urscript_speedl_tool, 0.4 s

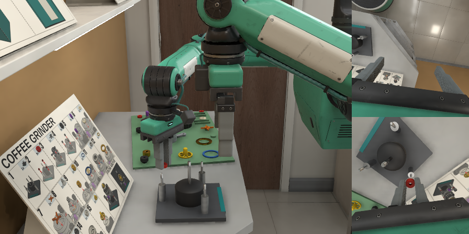R -43 453 929, -1 100 0, -61 -1 -79, 19. L 70 256 626, 0 100 0, -4 0 -100, 110. Camera 1457, -1 34 94, 100 3 0

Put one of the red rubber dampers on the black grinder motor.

speedl(in_tool([-0.010, 0.004, 0.016, 0.02, 0.02, 0.00]), a=5) # right
rq_move(223) # right
speedl(in_tool([0.000, 0.000, 0.000, 0.00, 0.00, 0.00]), a=5) # left
rq_move(0) # left
